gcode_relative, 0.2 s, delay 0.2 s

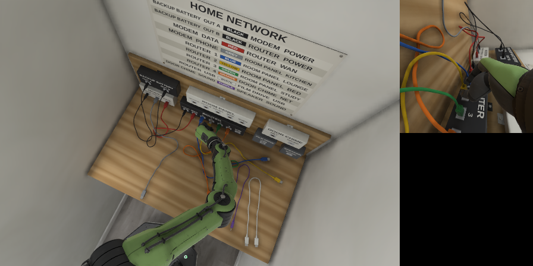R 330 -679 870, 36 -63 -69, 88 47 2, 3, tips 16 34 124, 16 59 126, 7 45 63, -10 44 55. Base. Camera 26 -393 2063, 24 -19 -95, -63 -78 -1

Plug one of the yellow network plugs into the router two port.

G91 G1 X0.3 Y-2.3 Z-0.2 A0.0 B0.0 C0.0 S0.0
